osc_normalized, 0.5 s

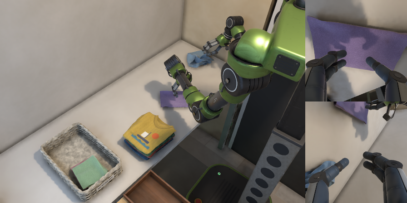R 509 -345 1010, 49 61 -63, 25 59 76, 30, tips 0 -24 146, 12 23 147, -12 22 147. L 487 -66 880, 2 3 -100, -69 -72 -3, 41, tips 0 30 146, 12 -28 147, -12 -29 147. Base. Camera -140 978 2050, 44 -54 -72, -77 -64 1

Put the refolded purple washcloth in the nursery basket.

[0.004, -0.009, 0.008, 0.014, 0.000, -0.018, 0.53, 0.000, 0.000, 0.000, 0.000, 0.000, 0.000, 0.000, 0.000, 0.000, -0.011, -0.003, -0.010, -0.011, 0.002, -0.036, 0.35, 0.000, 0.000, 0.000, 0.000, 0.000, 0.000, 0.000, 0.000, 0.000, 0.000, 0.000, 0.000]
